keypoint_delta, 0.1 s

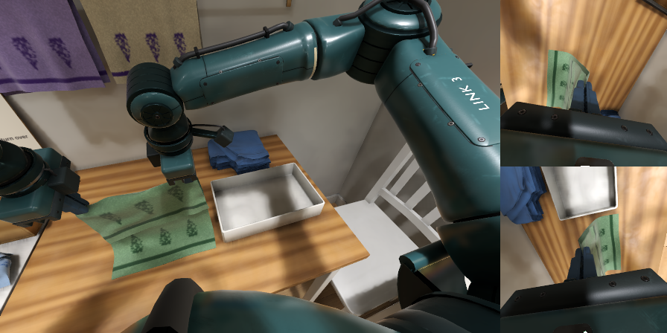R -136 296 297, -9 96 28, 29 29 -91, 2. L -339 315 230, -9 95 28, -29 -30 91, 2. Base. Head -18 42. Camera 1297, 0 67 74, 100 0 0

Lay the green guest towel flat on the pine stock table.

R489538533499499501497497509 L489538534499498502496496510 B500500500
